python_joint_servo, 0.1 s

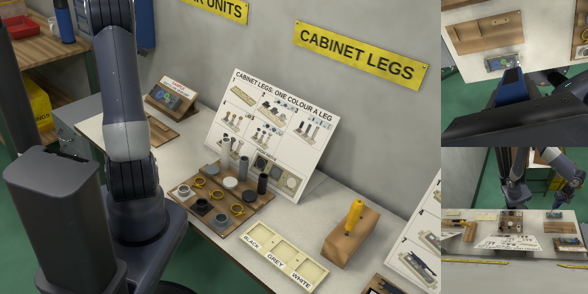R joints -34 25 88 0 68 53, 412 236 221, -1 -1 -100, -32 -95 1, 42. Torso joints 502. Base. Camera -510 -396 877, 75 24 -62, 33 -94 4
arm.servo_j([-0.593, 0.433, 1.528, -0.008, 1.191, 0.917])
arm.gripper.move(0.042)
torso.move(0.502)
base.move(0.000, 0.000, 0.000)

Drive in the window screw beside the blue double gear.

arm.servo_j([-0.633, 0.501, 1.413, -0.006, 1.238, 0.955])
arm.gripper.move(0.032)
